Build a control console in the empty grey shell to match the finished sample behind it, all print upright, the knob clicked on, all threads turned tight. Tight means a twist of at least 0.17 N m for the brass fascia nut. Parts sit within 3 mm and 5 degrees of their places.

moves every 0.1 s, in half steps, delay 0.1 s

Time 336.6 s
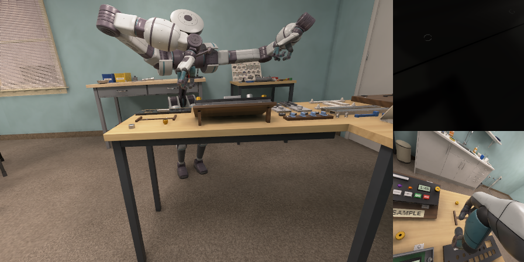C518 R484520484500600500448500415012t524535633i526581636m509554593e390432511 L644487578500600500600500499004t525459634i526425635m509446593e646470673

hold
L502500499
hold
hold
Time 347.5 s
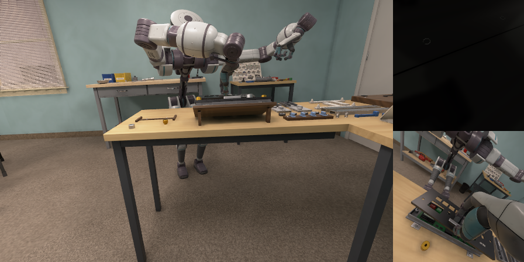C518 R534530493499600507503493600006t523547652i533574653m510572654e439453499 L647487580500600500600500499004t525459634i526425635m509446593e645470674

hold
hold
hold
Rt500523491m498485492
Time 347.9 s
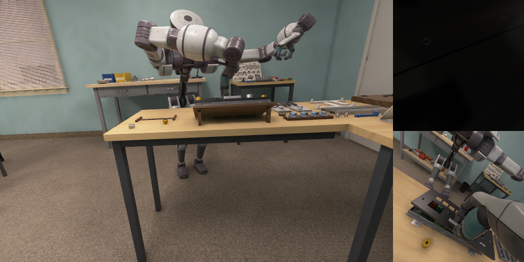C518 R534533493500600506503494600006t523547652i533574653m510572654e439454499 L646487580500600500600500499004t525459634i526425635m509446593e645470674

hold
hold
R498502501503500501500
R499506503506500501500
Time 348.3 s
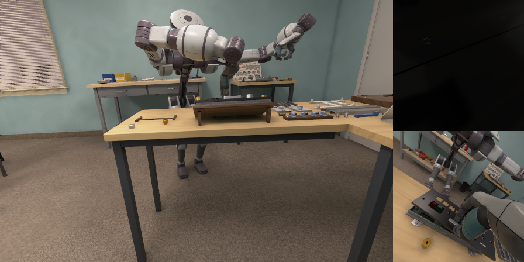C518 R534533493500600506503494600006t523547652i532574653m509572654e439454499 L646487580500600500600500499004t525459634i526425635m509446593e645470674

R499510503507500503500
R499510503507500503500
R497510502506500501500
R498506501
